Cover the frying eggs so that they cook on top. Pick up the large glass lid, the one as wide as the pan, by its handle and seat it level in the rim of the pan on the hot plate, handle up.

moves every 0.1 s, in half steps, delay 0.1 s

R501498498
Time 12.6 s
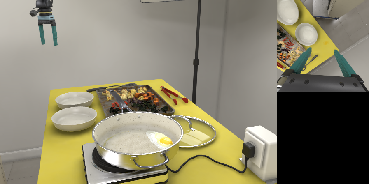C519 R383551594500600500414500551080e354482509

R509500493500498500500
R525502483499494497500
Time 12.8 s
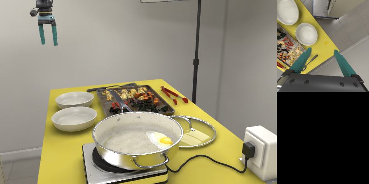C519 R383551594500600500414500551080e354482508

R545504469498488495500
R564506459498484495500
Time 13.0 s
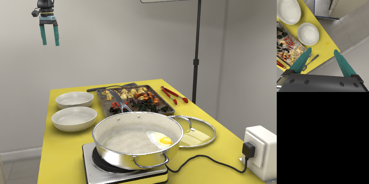C519 R387551591501600500412501548080e354482508

R577508451496480492500
R588512444494478492500
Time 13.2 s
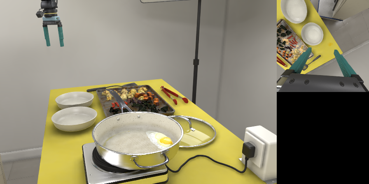C519 R394552587504600499410504542080e356481506

R591512441494476492500
R594514440493476491500
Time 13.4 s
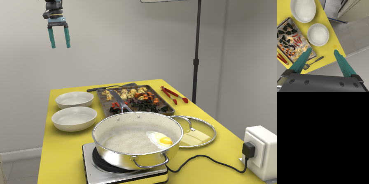C519 R404554581507600497406507534080e358481503

R594516440493476491500
R594518440493476491500
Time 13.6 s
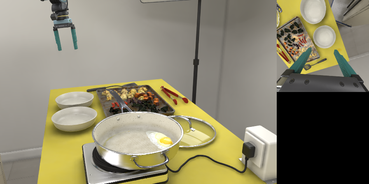C519 R414555574510599495404511525080e360480501

R594518440493476491500
R591518441492476493500
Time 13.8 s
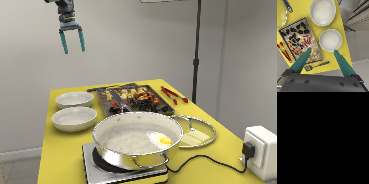C519 R424557568514599494402515516080e363480500

R594520440492476493500
R593522442492476493500
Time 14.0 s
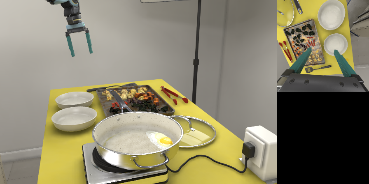C519 R434560562517598492402517507080e366481499

R591522441490476492500
R591522441490478492500
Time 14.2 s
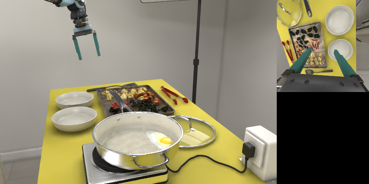C519 R444562555520598491402520497080e369482497

R592522439490478492500
R591524441490476492500
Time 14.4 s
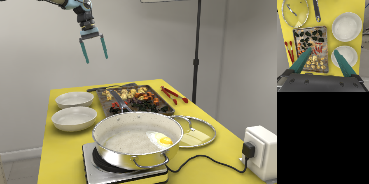C519 R454565549523597489403522488080e373483497

R590524443490476492500
R590526443490478492500
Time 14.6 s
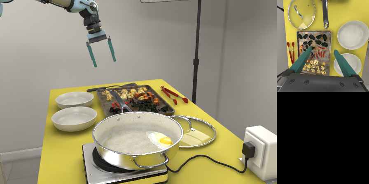C519 R463568542527596487405524479080e377485496

R590526443487478493500
R589528442487478493500
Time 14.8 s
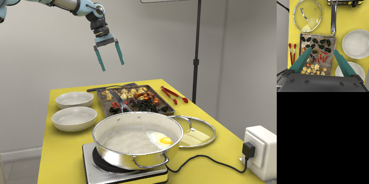C519 R473571536530594486408525470080e382487495

R590528443487478493500
R589530442487478493500
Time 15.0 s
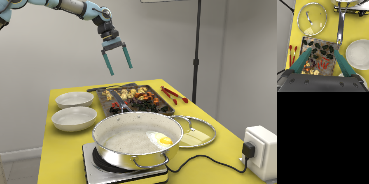C519 R483574530533593484411525461080e387490495

R589532442487478493500
R589532442487478493500
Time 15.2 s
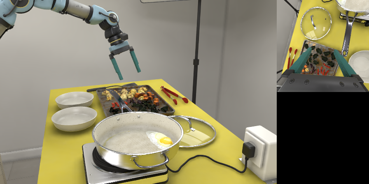C519 R492577524536591482415524453080e392494494

R588534444487478495500
R587536446487478495500
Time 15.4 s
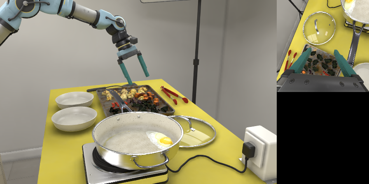C519 R502581518539590481420523445080e398498492

R587538446485478495500
R585540447485478495500
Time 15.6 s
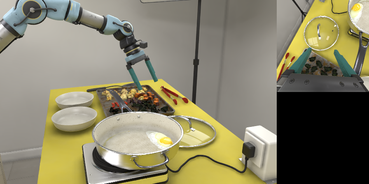C519 R512585512542588479425521437080e404503491

R579542452487482495500
R571544455493488495500
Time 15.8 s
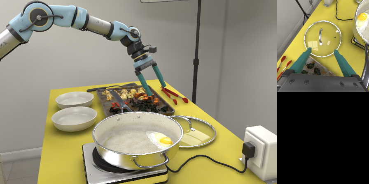C519 R521590506545587478430518431080e410509490

R556540467497494497500
R544534473
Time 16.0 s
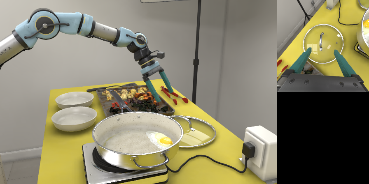C519 R528595501546586478433517428080e415516488

R529528483
R520522486
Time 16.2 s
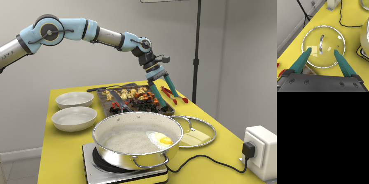C519 R532599499546586477433517427080e419521487

R511514493
R505506498
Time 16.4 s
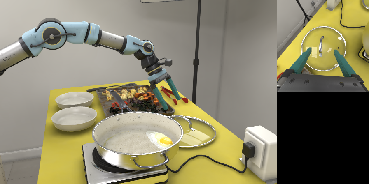C519 R534601498547586477433517428080e421524487

R501500498
hold
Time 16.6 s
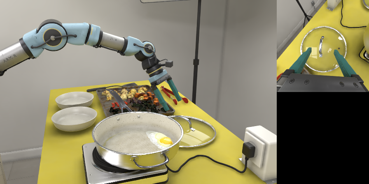C519 R535602498547585477433517427080e421525487

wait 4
R497496501
hold
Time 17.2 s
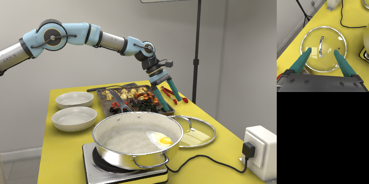C519 R535602498547585477433517427080e421525487

hold
R500500500500500500464
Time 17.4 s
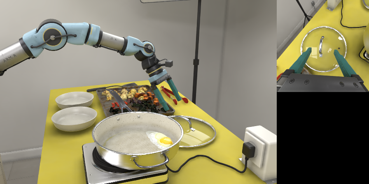C519 R535601498547585477433517427080e421525487

R508512501
R518526502
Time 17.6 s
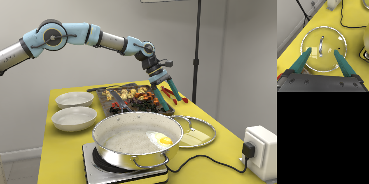C519 R535602498547585477433517427080e421525487

R530544500
R536552496
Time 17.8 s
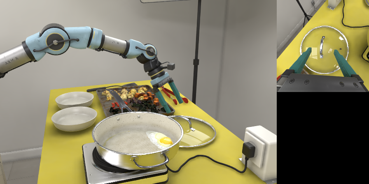C519 R537605498547586477433517427077e423529487

R534554493
R529546491
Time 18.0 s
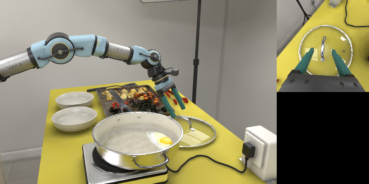C519 R541612498546586477433517428059e426537487

R520534490501498498500
R513520492
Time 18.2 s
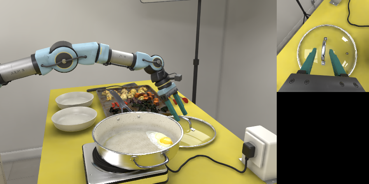C519 R544617497546586477433517428044e429545488

R506508496
hold
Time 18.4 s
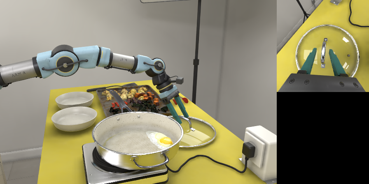C519 R545619496547585478434517427044e430549487

hold
R498498499500500500460
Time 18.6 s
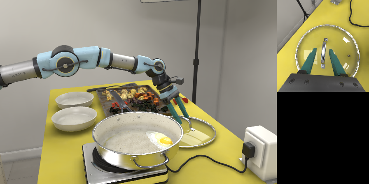C519 R545619496547585478434518427044e430549487

R498498499500500500460
R497498501500500500461
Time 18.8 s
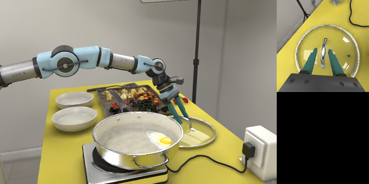C519 R545619496547585478434518427034e430549487

hold
R500496500
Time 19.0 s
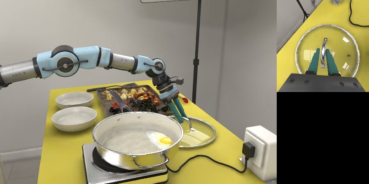C519 R545619496547585478434517427017e430549487

hold
R500496500
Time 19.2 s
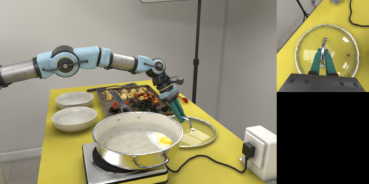C519 R545619496547585478434517427013e430550487

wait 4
R500494500
hold
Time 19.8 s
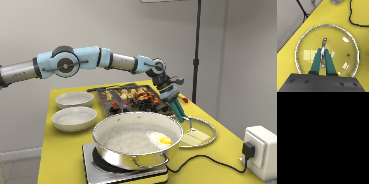C519 R545619496547585478434517427013e430550487

hold
hold
R498484499
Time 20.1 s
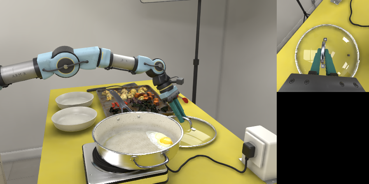C519 R546619496547585478434518427013e430550487

R497470501
R497448503
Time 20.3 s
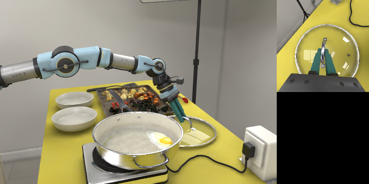C519 R546618496547586478434517427013e430550487

R495430507
R492410510
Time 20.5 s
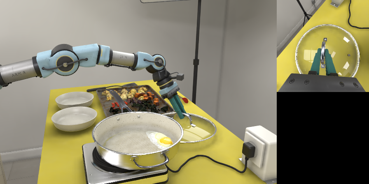C519 R545613496547586478434517427013e429548487

R487402512
R480394514498502499500
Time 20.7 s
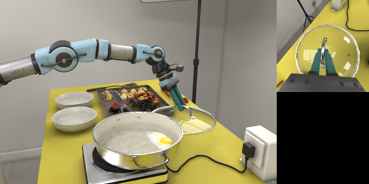C519 R545604498547586478434517427013e428545487

R476392513498504499500
R473390505501504498500
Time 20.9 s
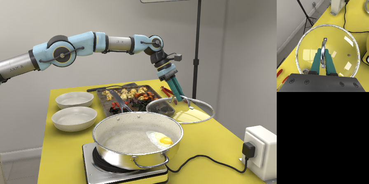C519 R543593499546586477433517428013e427540488

R467394490501506498500
R458408462501506498500
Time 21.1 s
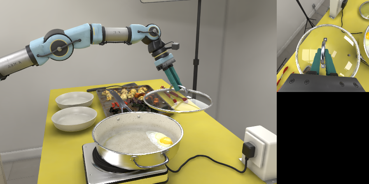C519 R540582499546586477432517429013e425534489

R449430435500506500500
R444450414498508499500
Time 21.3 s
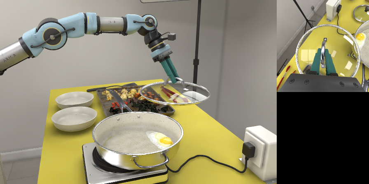C519 R535574495546585476431518430013e421524486

R441466411500508500500
R441478409499506502500
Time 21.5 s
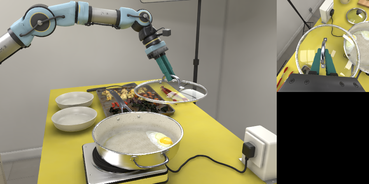C519 R529570486546585474429518432013e415512481

R441482404499506502500
R439488408500508500500
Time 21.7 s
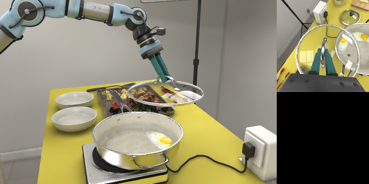C519 R523568476545585473427517434013e409503476

R440488406500508500500
R440492406499506502500
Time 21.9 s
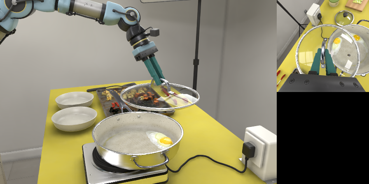C519 R517568466544585472425518436013e403497471

R441496409499506502500
R446498415498506499500
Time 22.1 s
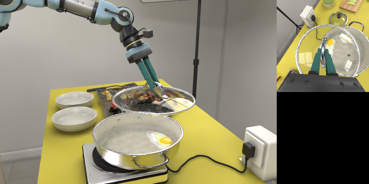C519 R511568456543586472424517437013e397492467

R452500426498506499500
R459500436
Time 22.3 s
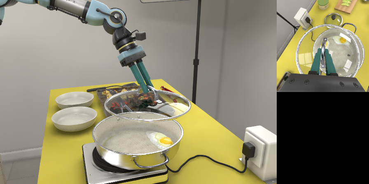C519 R505568447543585470423517438013e393488464

R466500445
R472500458
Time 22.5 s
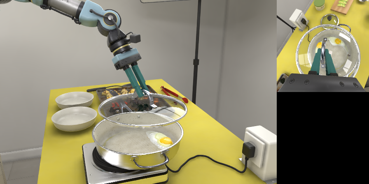C519 R501569440543585470422517439013e390486461

R478500471
R486498480
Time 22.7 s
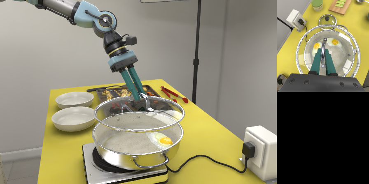C519 R499570436543585470422517439013e387485459

R490498488
R493498495
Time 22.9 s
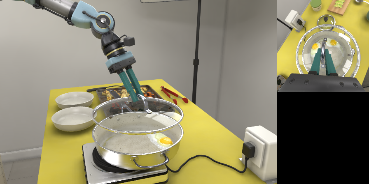C519 R498570434543585470422517439013e386484459

hold
R498494499
